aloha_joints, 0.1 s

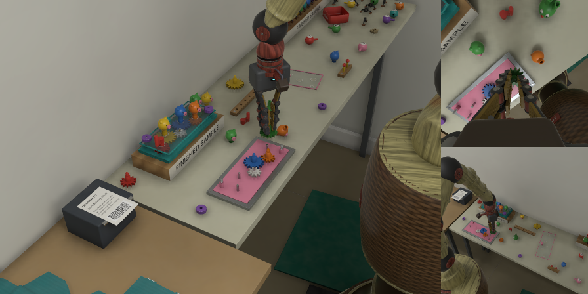R joints 12 5 37 109 1 30 39, 471 -70 82, -2 -1 -100, -80 -61 2, 12. Torso joints 208. Base. Camera 247 1080 931, 23 -75 -62, -96 -28 -2
[0.217, 0.082, 0.652, 1.895, 0.024, 0.517, 0.682, 0.09, 0.208, 0.000, 0.000, 0.000]

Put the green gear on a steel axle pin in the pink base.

[0.178, 0.085, 0.669, 1.906, 0.055, 0.481, 0.717, 0.05, 0.208, 0.000, 0.000, 0.000]
